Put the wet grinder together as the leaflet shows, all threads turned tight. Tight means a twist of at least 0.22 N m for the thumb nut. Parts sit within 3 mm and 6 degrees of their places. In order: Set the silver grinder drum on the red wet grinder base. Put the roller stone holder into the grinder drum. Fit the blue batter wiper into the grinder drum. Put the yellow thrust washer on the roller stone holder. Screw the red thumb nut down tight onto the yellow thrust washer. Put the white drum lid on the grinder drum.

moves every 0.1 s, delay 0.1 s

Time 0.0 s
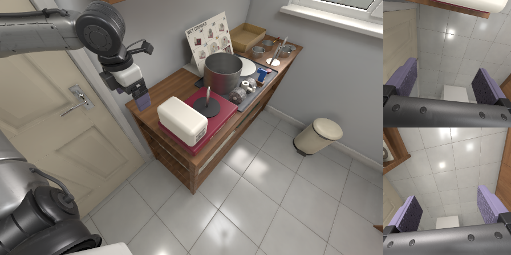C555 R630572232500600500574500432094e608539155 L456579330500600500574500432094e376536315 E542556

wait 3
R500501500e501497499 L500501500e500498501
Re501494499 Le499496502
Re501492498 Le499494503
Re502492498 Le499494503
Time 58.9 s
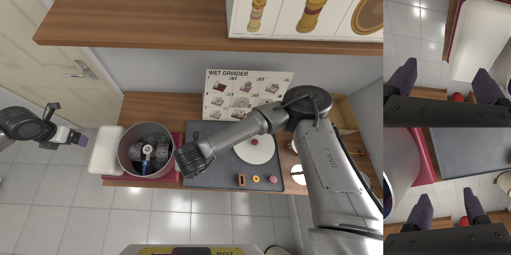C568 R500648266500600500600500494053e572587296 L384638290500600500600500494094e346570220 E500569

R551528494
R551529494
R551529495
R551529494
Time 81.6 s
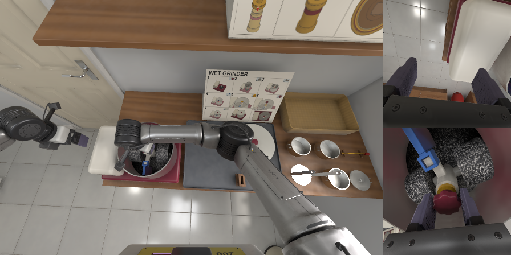C568 R451651286500600501409500542042e532614283 L384638290500600500600500494094e346570220 E500569

R500501499500552500500
R500501499500534500500
R500501499500514500500
hold
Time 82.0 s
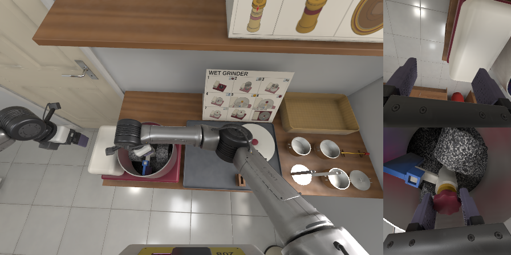C568 R451651286501600500448500586042e532616281 L384638290500600500600500494094e346570220 E500569

hold
R499501499500500500510
R499501499500500500508
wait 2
R500500500
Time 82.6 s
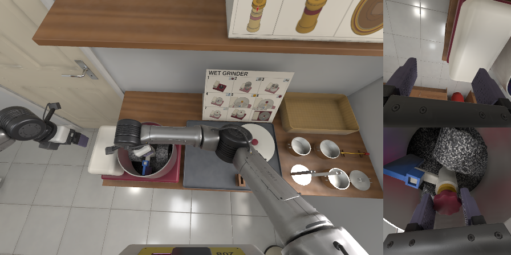C568 R451651286501600500450500586049e532616281 L384638290500600500600500494094e346570220 E500569

hold
R500499500500496500500
R500500500500477500500
R500500500500457500500
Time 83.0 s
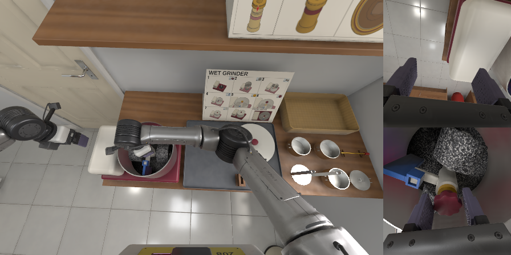C568 R451651286501600500448500585050e532616281 L384638290500600500600500494094e346570220 E500569

R500500501500446500500
R500499500500444500500
R500500500500443500500
R500500500499442500500
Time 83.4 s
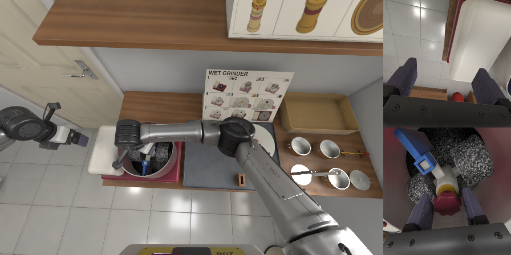C568 R451651286500600501410500543050e533610285 L384638290500600500600500494094e346570220 E500569

R500500501499443500500
R500499500500444500500
R500500500500443500500
R500500500500443500500
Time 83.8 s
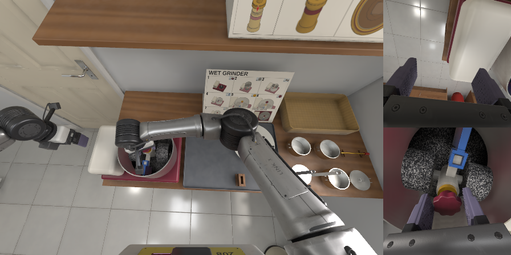C568 R451651286500600500411500455050e533603289 L384638290500600500600500494094e346570220 E500569

R500500500500443500500
R500499500500443500500
R500500500500443500500
R500500500500443500500
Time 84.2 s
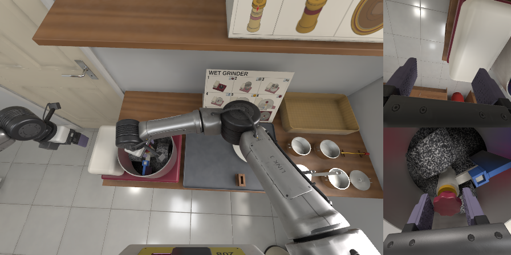C568 R451651286500600500471500404050e532596291 L384638290500600500600500494094e346570220 E500569

R500500499499443500500
R500499500499444500500e499492502
R500500500500444500500
R500500500500443500500
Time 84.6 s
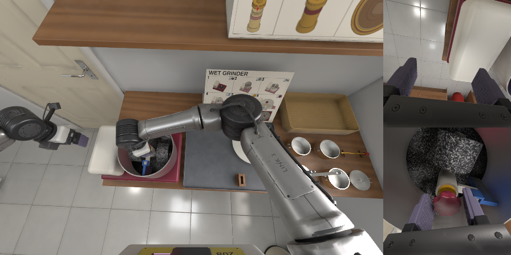C568 R451651286500600500539500408050e532592293 L384638290500600500600500494094e346570220 E500569

R500500500500443500500
R500499501500443500500
R500500500500443500500
R500500500500443500500
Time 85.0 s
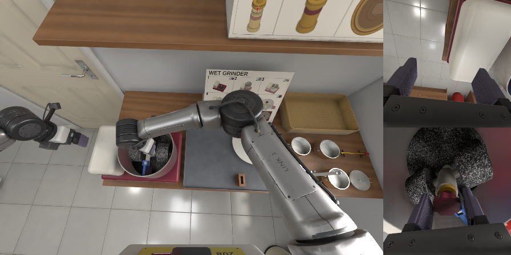C568 R451651286500600500593500464050e531588293 L384638290500600500600500494094e346570220 E500569

R500500500500443500500
R500500500500443500500
R500500500500443500500
R500500500500447500500
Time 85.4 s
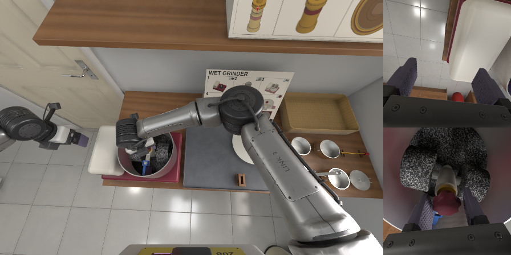C568 R451651286500600500586500552050e530584294 L384638290500600500600500494094e346570220 E500569

R500500500500465500500
hold
hold
R500500500500500500460
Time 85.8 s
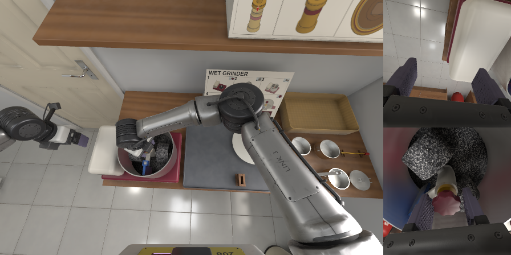C568 R451651286500600500550500587050e529583294 L384638290500600500600500494094e346570220 E500569

R500500500500500500460
R500500500500500500460
hold
R500500500500500500460
R500500500500500500490
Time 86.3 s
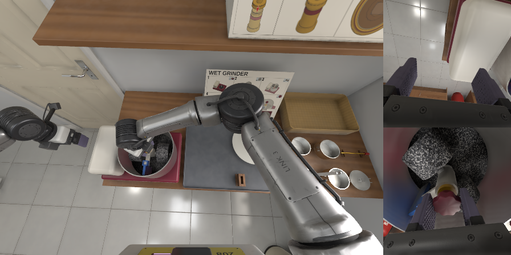C568 R451651286500600500549500587042e529583294 L384638290500600500600500494094e346570220 E500569

R500500500500504500490
R500500500500523500490
R500500500500543500500
R500500500500554500500
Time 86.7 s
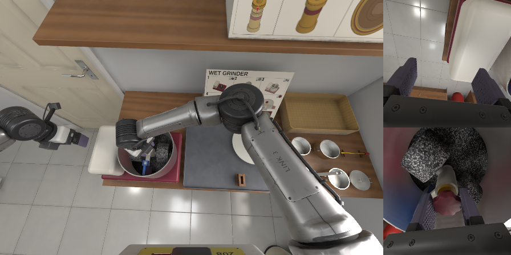C568 R451651286500600500566500575042e529583294 L384638290500600500600500494094e346570221 E500569

R500500500500556500500e503510499
R500500501500557500500
R500500501500557500500
R501500501500557500500
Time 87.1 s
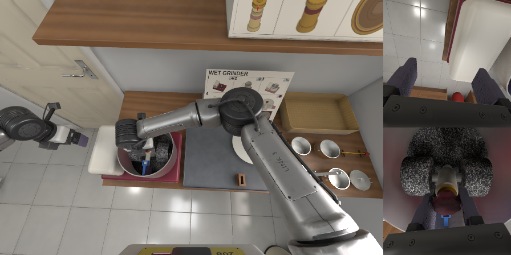C568 R451651286500600500600500505042e530586294 L384638290500600500600500494094e346570221 E500569

R501500501500557500500
R501500501500557500500
R501500501500557500500
R501500501500557500500
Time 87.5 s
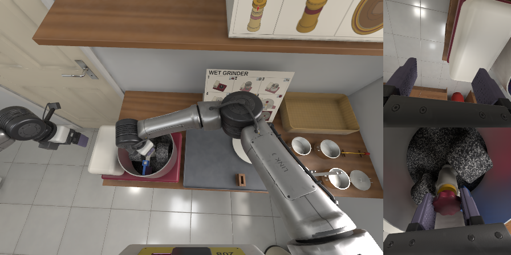C568 R451651286500600500573500432042e531589293 L384638290500600500600500494094e346570220 E500569

R501500500500557500500
R501500500500557500500
R501500500500557500500e503515496
R501500500500557500500
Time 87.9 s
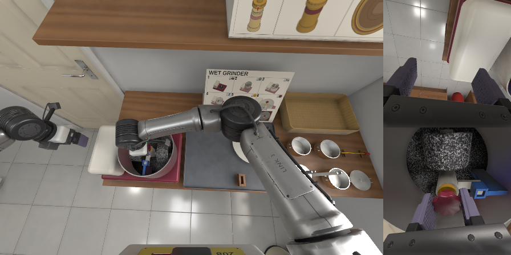C568 R451651286500600500502500400042e532593292 L384638290500600500600500494094e346570220 E500569

R501500500500557500500
R501500500500557500500
R501500500500557500500
R501500500500557500500
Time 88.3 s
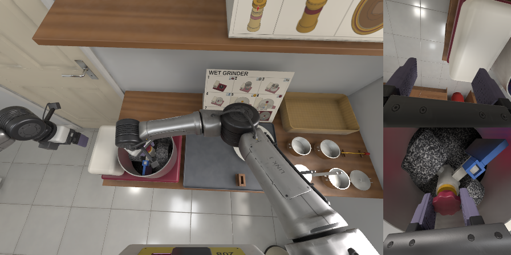C568 R451651286500600500436500423042e533599290 L384638290500600500600500494094e346570220 E500569

R501500500500557500500
R501500499500557500500
R501500499500557500500
R501500499500557500500e500519490
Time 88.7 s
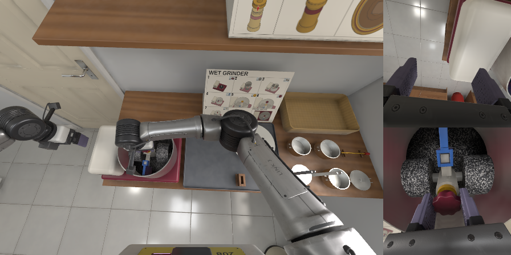C568 R451651286500600500400500502042e533605288 L384638290500600500600500494094e346570220 E500569

R501500499500557500500
R501500499500557500500
R500500499500553500500
R500500500500535500500
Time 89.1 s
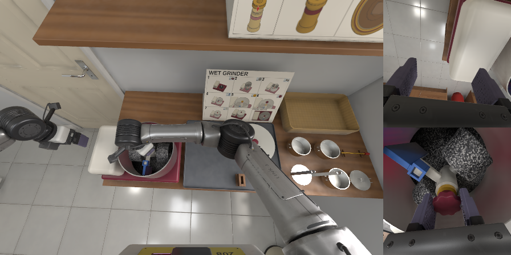C568 R451652286500600500432500574042e533612284 L384638290500600500600500494094e346570220 E500569

hold
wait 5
R499500499
hold
hold
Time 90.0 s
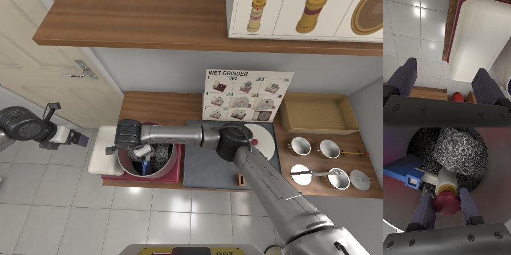C568 R451652286500600500449500586042e532615282 L384638290500600500600500494094e346570220 E500569

R499500499500500500510
R499500499500500500508
hold
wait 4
R500500500
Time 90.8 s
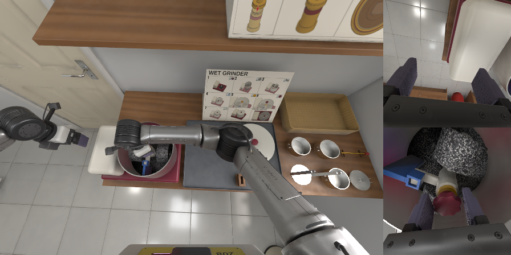C568 R451652286500600500449500586050e532615282 L384638290500600500600500494094e346570221 E500569

R501500501500488500500
R501500501500467500500
R500499500500450500500
R500499500500444500500
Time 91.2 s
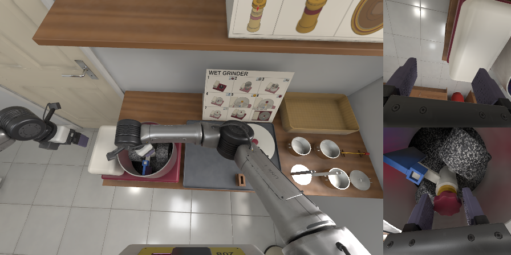C568 R451652286500600500426500567050e532613283 L384638290500600500600500494094e346570220 E500569

R500500500500443500500
R500500500500444500500
R500500500500444500500
R500500500500443500500
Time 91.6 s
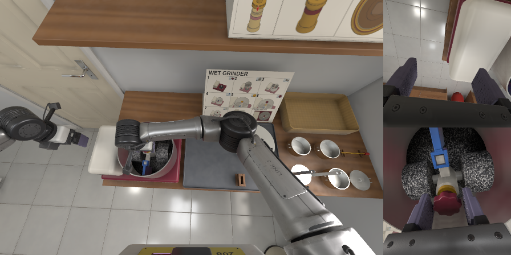C568 R451652286500600500400500494050e533606287 L384638290500600500600500494094e346570220 E500569

R500500500500443500500
R500499500500443500500
R500500500500443500500e499489504
R500500500500443500500
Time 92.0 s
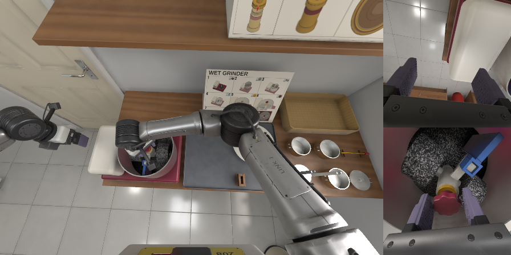C568 R451651286500600501435500424050e533599290 L384638290500600500600500494094e346570220 E500569

R500500500500443500500
R500499500500443500500
R500500500499443500500
R500500500499443500500
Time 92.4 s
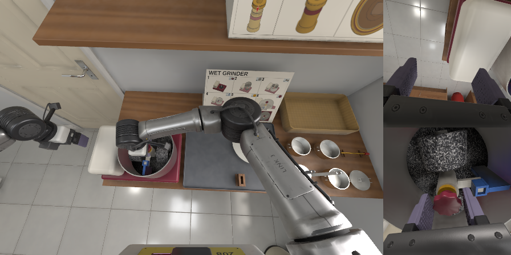C568 R451652286500600500510500401050e532594292 L384638290500600500600500494094e346570220 E500569

R500500500500443500500
R500500500500443500500
R500500500500443500500
R500500500500444500500
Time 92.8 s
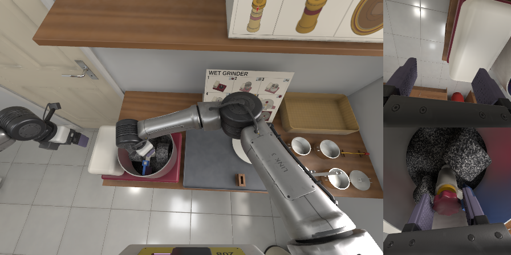C568 R451652286500600500579500439050e531590293 L384638290500600500600500494094e346570221 E500569

R500500500500443500500
R500500500500443500500
R500500500500443500500
R500499500500443500500
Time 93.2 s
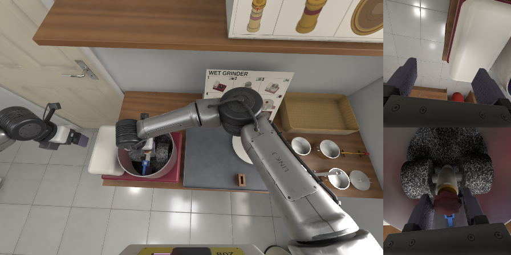C568 R451652286500600500599500514050e530586294 L384638290500600500600500494094e346570221 E500569

R500499500500443500500
R500500500500443500500
R500500500500455500500
R500500500500477500500
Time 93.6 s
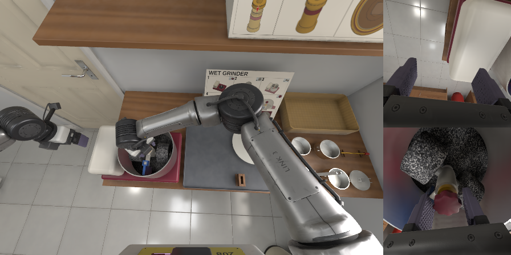C568 R451652286500600500559500580050e529583294 L384638290500600500600500494094e346570221 E500569

R500500500500493500500
hold
R500500500500500500460
R499500500500501500460
R499500500500501500460
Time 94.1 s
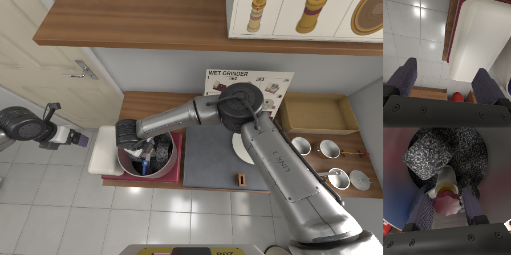C568 R451652286500600500549500587050e529582294 L384638290500600500600500494094e346570221 E500569

R500500500
R500500500500500500460
R500500500500500500490
R500500500500512500490e502504500
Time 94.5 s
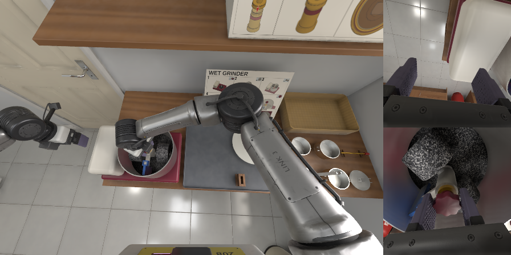C568 R451652286500600500550500587042e529582294 L384638290500600500600500494094e346570220 E500569

R500500500500533500490
R500500500500549500500
R500500500500556500500
R500500499500557500500
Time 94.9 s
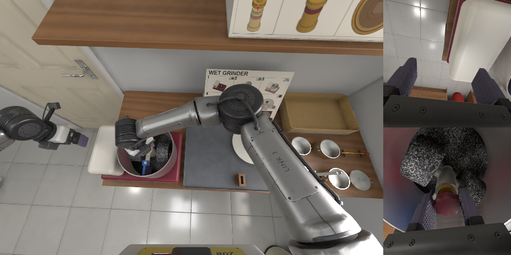C568 R451651286500600500573500568042e529584294 L384638290500600500600500494094e346570220 E500569

R500500499500557500500
R500500499500557500500
R500500499500557500500
R500500499500556500500
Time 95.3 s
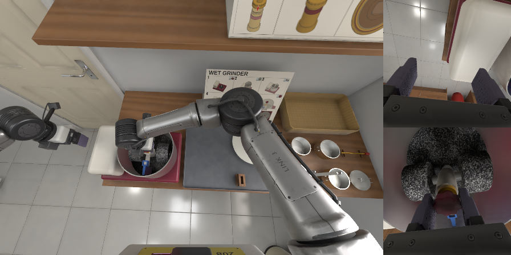C568 R451651286500600500599500485042e530587293 L384638290500600500600500494094e346570220 E500569

R500500499500556500500e503514497
R500500500500557500500
R500500500500557500500
R499500500500557500500
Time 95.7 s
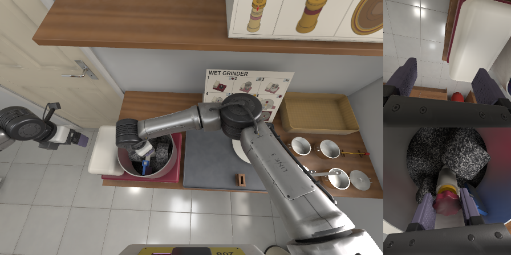C568 R451652286500600500558500419042e531592292 L384638290500600500600500494094e346570220 E500569

R499500500500557500500
R499500500500557500500
R500500500500557500500
R500500500500557500500
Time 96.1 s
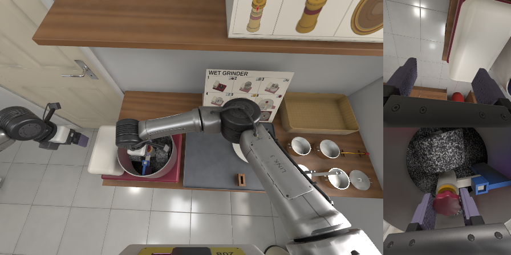C568 R451652286500600500492500400042e532596291 L384638290500600500600500494094e346570220 E500569

R500500500501557500500
R500500500501557500500
R500500500500557500500
R500500500500557500500
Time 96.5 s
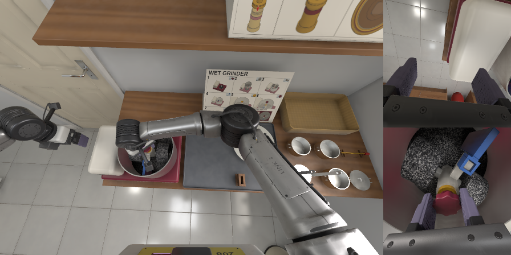C568 R451652286500600500416500445042e533601290 L384638290500600500600500494094e346570220 E500569

R500500500500557500500
R500500500500557500500
R500500500500557500500e499519490
R500500500500556500500
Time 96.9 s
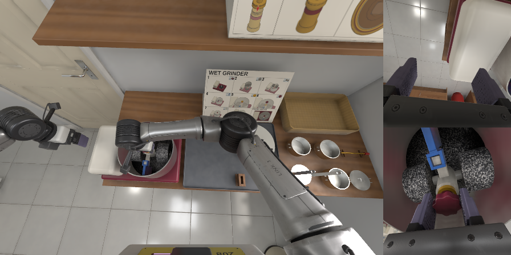C568 R451652286500600500403500523042e533607287 L384638290500600500600500494094e346570220 E500569

R500500500500556500500
R500500500500545500500
R500500500500524500500
hold
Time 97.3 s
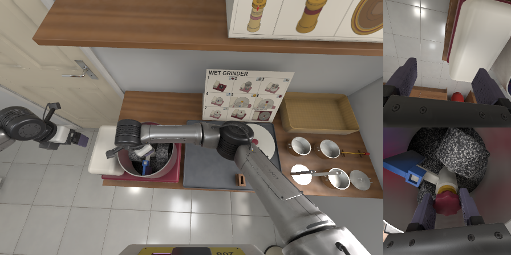C568 R451652286500600500444500583042e532614283 L384638290500600500600500494094e346570220 E500569

hold
R500500500500500500510
R500500500500500500508
hold
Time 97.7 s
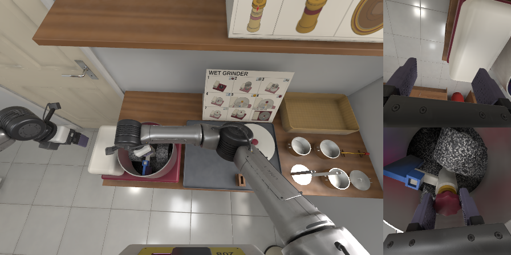C568 R451652286500600500449500586042e532615282 L384638290500600500600500494094e346570220 E500569

hold
R500500500500496500500
R500500500500478500500
R500500500500457500500
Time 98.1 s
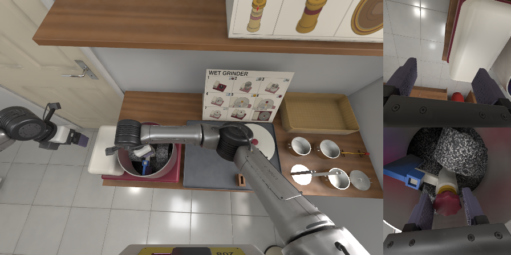C568 R451652286500600500448500585050e532615282 L384638290500600500600500494094e346570220 E500569

R500500500500446500500
R500500500500444500500
R500500500500443500500
R500500500500443500500
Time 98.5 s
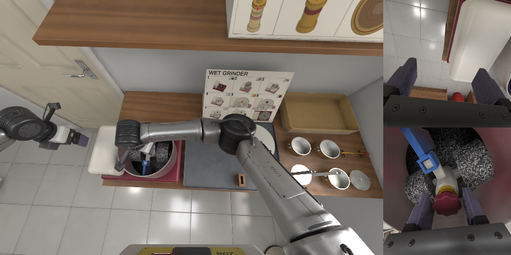C568 R451652286500600500403500524050e533608286 L384638290500600500600500494094e346570220 E500569

R500499500500443500500
R500499500500443500500
R500500500500444500500
R500500500500443500500
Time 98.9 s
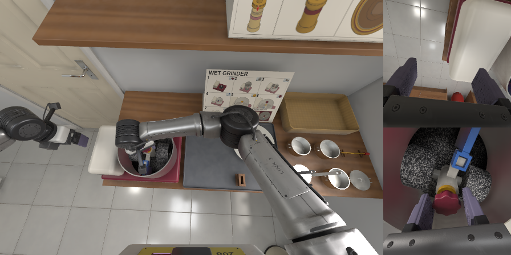C568 R451652286500600500416500446050e533601289 L384638290500600500600500494094e346570220 E500569

R500500500500443500500
R500500500500443500500
R500500500500443500500e499491503
R500499500500444500500
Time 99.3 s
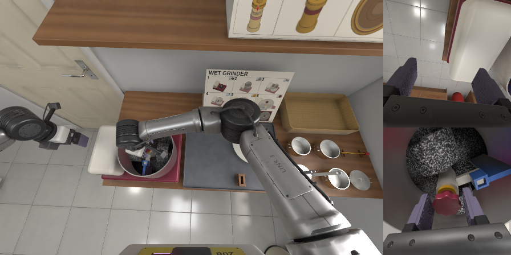C568 R451652286500600500471500404050e532595291 L384638290500600500600500494094e346570220 E500569

R500500500500443500500
R500500500500443500500
R500500500500443500500
R500500500500444500500
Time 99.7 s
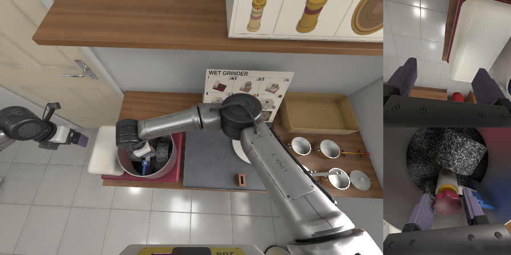C568 R451652286500600500557500418050e531591293 L384638290500600500600500494094e346570220 E500569

R500500500500444500500
R500500500500443500500
R500499500500443500500
R500500500500443500500
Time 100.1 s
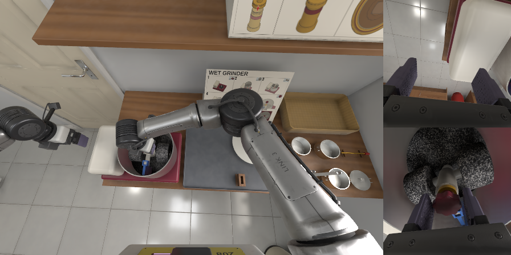C568 R451652286500600500599500484050e531587293 L384638290500600500600500494094e346570220 E500569

R500500500500443499500
R500500500500443499500
R500500500500444500500
R500500500500447500500
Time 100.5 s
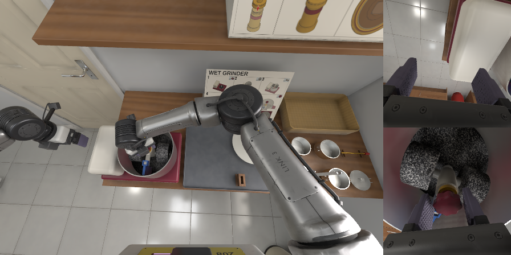C568 R451652286500600500580500560050e529584294 L384638290500600500600500494094e346570220 E500569

R500500500500465500500
hold
hold
R501500501500500500460
